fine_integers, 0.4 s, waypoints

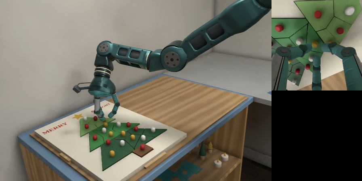R 533 294 78, 2 1 -100, 50 -87 0, 24, tips 0 -20 152, 17 10 152, -18 10 152. Base. Camera -279 785 566, 72 -58 -39, -64 -76 -6
53336,29359,7757,-30353,-8054,-256,2384,0,-2025,15162,1750,1010,15200,-1750,1010,15162,0,0,0

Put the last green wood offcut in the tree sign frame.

56375,22260,14018,-30848,-5839,-180,2440,0,-1956,15189,1816,991,15199,-1791,1034,15260,-2,0,-2
